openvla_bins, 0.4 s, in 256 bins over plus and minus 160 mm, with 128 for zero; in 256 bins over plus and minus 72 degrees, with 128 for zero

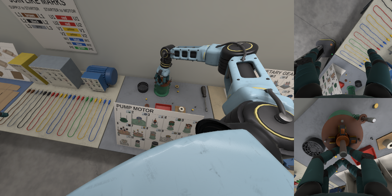R 97 -109 723, -10 66 75, 77 53 -36, 5, tips 19 -11 131, 19 10 131, -19 5 131, -19 -7 131. L -495 115 319, 0 54 84, -44 -76 49, 112, tips 19 66 131, 19 -66 131, -19 -66 131, -19 66 131. Base. Head -26 57. Camera 685, 0 -54 -84

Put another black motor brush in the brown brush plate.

128 128 128 128 128 128 49 128 120 129 128 138 129 128 140 130 128 118 130 128 128 128 128 128 128 255 128 128 128 128 128 128 128 128 128 128 128 128 128 128 128 128 128
